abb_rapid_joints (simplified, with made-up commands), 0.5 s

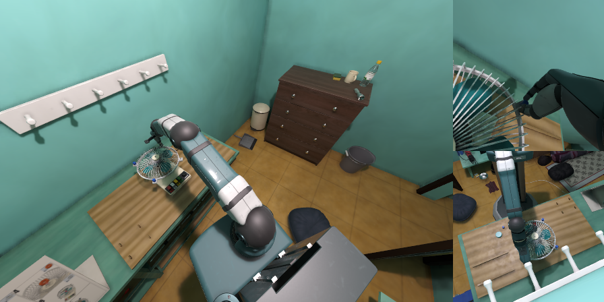R joints -9 64 60 20 1, 799 136 949, 0 1 -100, 99 15 0, 4, tips 14 33 124, 16 59 125, 7 45 65. Torso joints 718. Base. Camera 5 131 1666, 54 -35 -77, -54 -84 0
MoveAbsJ [-9.2,63.5,59.6,20.0,1.0], v10, fine, tool0;
g_MoveTo 3.8;
Set_thumb [14.2,33.3,124.3];
Set_index [15.9,59.2,125.2];
Set_middle [6.7,44.9,64.8];
Set_torso [718.4];
Set_base [0.0,0.0,0.0];

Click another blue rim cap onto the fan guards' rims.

MoveAbsJ [-9.0,63.4,59.8,19.8,0.9], v10, fine, tool0;
g_MoveTo 0.2;
Set_thumb [16.0,38.4,123.1];
Set_index [16.7,53.0,123.7];
Set_middle [6.7,44.9,62.7];
Set_base [-0.1,0.0,0.0];
